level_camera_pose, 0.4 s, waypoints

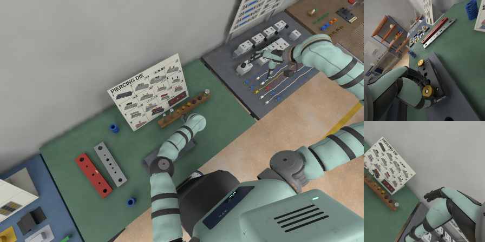R 362 540 446, 0 100 0, -61 0 79, 81, tips 13 -10 103, 20 89 104, 5 90 105. L 55 913 213, -1 100 0, 64 0 77, 28, tips 14 -18 105, 20 -58 105, 5 -59 105. Base. Camera 1844, 8 93 36, 100 -8 0
R591635361500600500439500579081t500500500i500500500m500500500 L514728303499600500564500577028t500500500i500500500m500500500 B500500500

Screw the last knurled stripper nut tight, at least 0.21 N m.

R591635362 L514728304500600500491500600034t499503500i500497500m500497500
